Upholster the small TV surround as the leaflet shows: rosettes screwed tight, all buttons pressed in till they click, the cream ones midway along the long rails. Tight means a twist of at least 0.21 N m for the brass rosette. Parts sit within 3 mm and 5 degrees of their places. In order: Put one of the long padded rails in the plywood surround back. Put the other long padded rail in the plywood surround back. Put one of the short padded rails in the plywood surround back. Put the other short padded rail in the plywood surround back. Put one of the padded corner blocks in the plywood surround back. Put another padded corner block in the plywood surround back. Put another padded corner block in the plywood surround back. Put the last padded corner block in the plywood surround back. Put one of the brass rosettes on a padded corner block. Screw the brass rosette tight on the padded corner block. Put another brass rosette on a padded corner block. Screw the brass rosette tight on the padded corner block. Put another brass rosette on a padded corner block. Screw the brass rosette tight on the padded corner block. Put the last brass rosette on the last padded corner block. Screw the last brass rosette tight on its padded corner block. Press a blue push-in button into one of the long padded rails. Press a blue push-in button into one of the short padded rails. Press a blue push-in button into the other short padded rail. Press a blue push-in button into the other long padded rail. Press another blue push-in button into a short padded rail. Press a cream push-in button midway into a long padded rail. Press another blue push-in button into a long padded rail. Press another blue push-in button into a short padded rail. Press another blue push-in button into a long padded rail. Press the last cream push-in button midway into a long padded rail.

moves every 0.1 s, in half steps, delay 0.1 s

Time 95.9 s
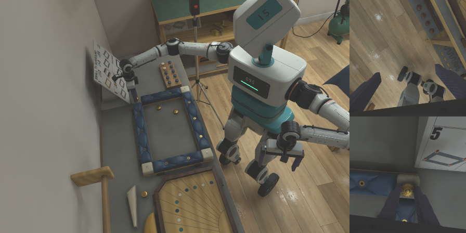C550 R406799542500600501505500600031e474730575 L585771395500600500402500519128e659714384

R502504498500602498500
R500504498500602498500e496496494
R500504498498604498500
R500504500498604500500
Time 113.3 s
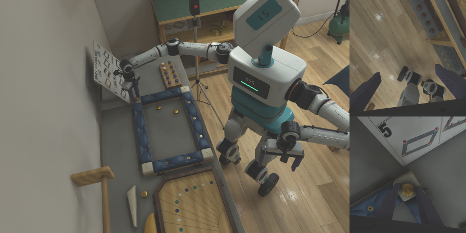C550 R406800542500600501526500597040e474731575 L585771395500600500402500519128e659714384

R500500502500392500500e498492500
R500500500500392500500
R498500500500392500500
R500502500500392500500
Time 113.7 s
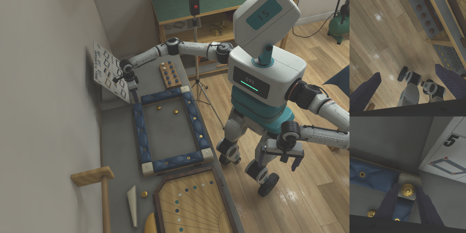C550 R406800542500600500447500585040e474730575 L585771395500600500402500519128e659714384

R500500500500392500500
R500500500500392500500
R500500500500392500500
R500500500500392500500
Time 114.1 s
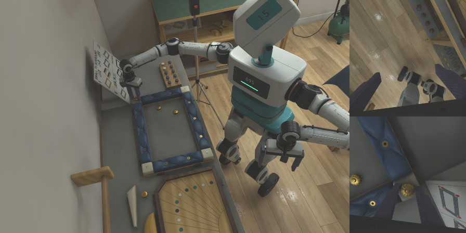C550 R406800542500600500404500528040e474730575 L585771395500600500402500519128e659714384

R500500500500392500500
R500500500500394500500
R500500500500392500500
R500500500500392500500
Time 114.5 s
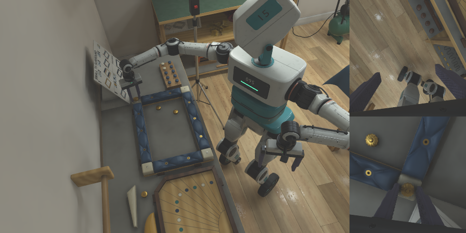C550 R406800542500600500420500441040e474730575 L585771395500600500402500519128e659714384

R500500500500392500500
R500500500500392500500
R500500500500392502500
R500500500500400502500e502492504
